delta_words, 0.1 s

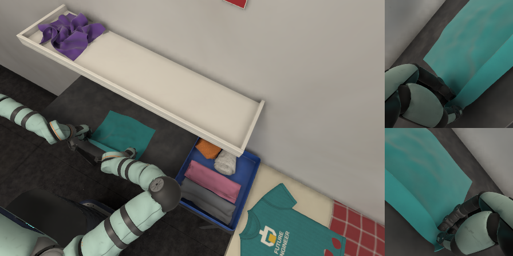R -179 933 294, -5 99 -12, 43 13 89, 0, tips 13 37 102, 18 48 104, 4 48 104. L -388 932 391, -6 99 -12, -46 -13 -88, 0, tips 14 -34 103, 18 -46 104, 4 -45 104. Base. Camera 1776, 10 89 45, 99 -12 0

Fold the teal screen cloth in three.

R right 1 up 3 away 2 tipaway 0t501508497i499492497m500498499 L up 2 away 1 tipaway 0t501490496i499508497m500501500 B500500500
